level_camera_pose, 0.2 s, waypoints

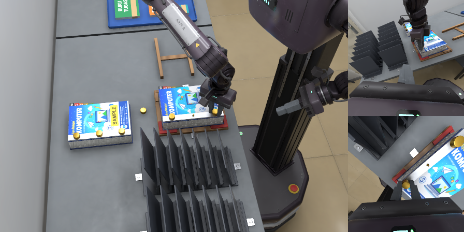R 146 1171 854, 0 100 0, -86 0 51, 20. L 335 1064 776, -86 51 -8, 12 35 93, 0. Base. Camera 1252, 0 82 58, 100 0 0
R536793463500600500414500551020 L584766444414551492512535593000 B500500500

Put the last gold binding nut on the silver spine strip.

R537793463500600500444500583000
